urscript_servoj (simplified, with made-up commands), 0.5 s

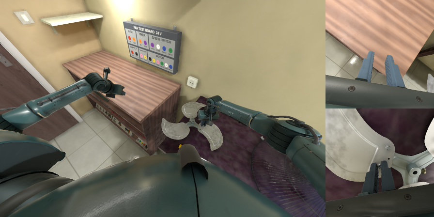R joints 63 18 -90 50 -105 67 -155, 553 -167 779, 0 0 -100, -17 99 0, 8. L joints 37 62 -45 102 47 -59 -144, 552 362 960, 61 0 -80, 0 -100 0, 23. Torso joints 470. Base. Head 11 49. Camera 106 16 1395, 65 13 -75, 20 -98 0
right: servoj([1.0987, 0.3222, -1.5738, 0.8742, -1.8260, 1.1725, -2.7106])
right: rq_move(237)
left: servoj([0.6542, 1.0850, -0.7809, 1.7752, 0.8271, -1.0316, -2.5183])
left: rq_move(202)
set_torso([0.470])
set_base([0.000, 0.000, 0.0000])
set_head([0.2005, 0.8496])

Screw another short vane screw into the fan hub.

right: servoj([1.0966, 0.3102, -1.5709, 0.8429, -1.8208, 1.1682, -2.7303])
right: rq_move(243)
set_base([0.000, 0.000, -0.0001])
set_head([0.2012, 0.8468])
